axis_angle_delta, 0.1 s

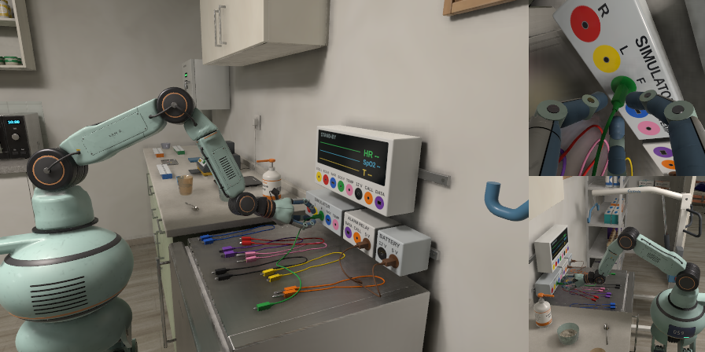R -175 -736 75, -1 -95 -31, -87 -15 48, 24, tips 0 -20 147, 17 10 147, -17 10 147. Base. Camera -1095 -196 483, 90 -36 -24, -38 -93 0

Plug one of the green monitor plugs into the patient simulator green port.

position: 0.2 0.7 -0.5; gripper: 2.4; thumb: 0.0 0.0 0.0; index: 0.1 0.0 0.0; middle: 0.0 0.0 0.0
base: 0.0 0.0 0.0
